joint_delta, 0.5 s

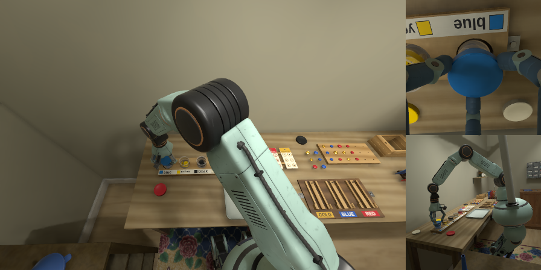R joints -36 43 89 -7 42 -8, 432 337 68, 1 0 -100, 64 77 1, 51, tips 0 -32 145, 31 17 145, -29 16 145. Torso joints 271. Base. Camera 47 201 734, 61 -7 -79, -12 -99 0

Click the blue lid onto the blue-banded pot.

R500507500499493501502t500498500i502501500m498501500 B500500500
